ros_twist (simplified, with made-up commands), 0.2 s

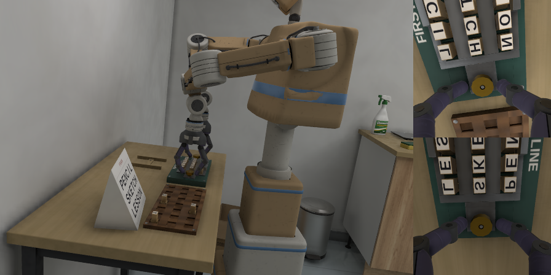R 283 -161 43, 1 3 -100, 97 -23 1, 35, tips 0 -27 146, 0 25 147. L 315 45 44, 0 0 -100, -96 27 0, 35, tips 0 26 146, 0 -26 146. Base. Camera 377 1202 443, -9 -97 -23, -99 7 11

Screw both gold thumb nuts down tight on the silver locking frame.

right_twist: {linear: {x: -0.003, y: 0.000, z: -0.001}, angular: {x: 0.00, y: 0.00, z: -0.16}}
right_gripper: {position: 0.026}
right_thumb: {thumb_x: 0.000, thumb_y: 0.010, thumb_z: 0.000}
right_index: {index_x: 0.000, index_y: -0.013, index_z: 0.000}
left_twist: {linear: {x: -0.001, y: -0.003, z: -0.005}, angular: {x: 0.00, y: 0.00, z: -0.16}}
left_gripper: {position: 0.027}
left_thumb: {thumb_x: 0.000, thumb_y: -0.010, thumb_z: 0.000}
left_index: {index_x: 0.000, index_y: 0.011, index_z: 0.000}
cmd_vel: {linear: {x: 0.000, y: 0.000}, angular: {z: 0.00}}
